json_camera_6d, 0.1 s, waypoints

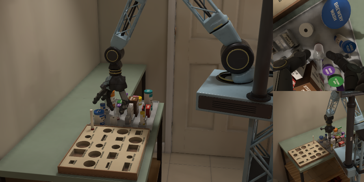R -99 85 1662, 1 94 34, -77 -21 61, 39, tips 0 -33 175, 30 125 157, 0 30 178, -30 125 157. Camera 717, -1 -94 -34
{"arm": {"position": [-0.099, 0.085, 1.662], "rotation": [-0.641, 0.272, -0.718, -0.767, -0.211, 0.606], "gripper": 0.039, "thumb": [0.000, -0.033, 0.175], "index": [0.030, 0.125, 0.157], "middle": [0.000, 0.030, 0.178], "ring": [-0.030, 0.125, 0.157]}}

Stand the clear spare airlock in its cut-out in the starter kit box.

{"arm": {"position": [-0.099, 0.084, 1.662], "rotation": [-0.638, 0.272, -0.720, -0.770, -0.215, 0.601], "gripper": 0.024, "thumb": [0.000, -0.024, 0.175], "index": [0.030, 0.124, 0.157], "middle": [0.000, 0.021, 0.178], "ring": [-0.030, 0.125, 0.157]}}
